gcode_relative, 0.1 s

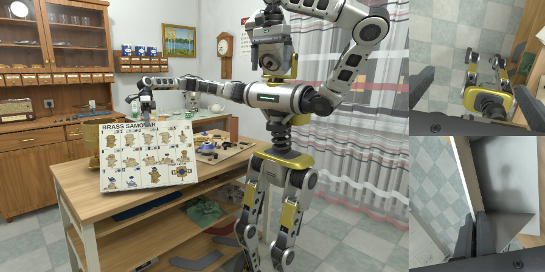R 512 -371 275, 22 44 -87, -37 -79 -49, 3. L 308 147 528, 0 0 -100, 0 -100 0, 110. Base. Camera 981 662 524, -59 -76 -27, -79 62 -1

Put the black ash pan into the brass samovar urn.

T1 G91 G1 X2.1 Y5.5 Z0.2 A-0.1 B-0.2 C-4.5 S0.4
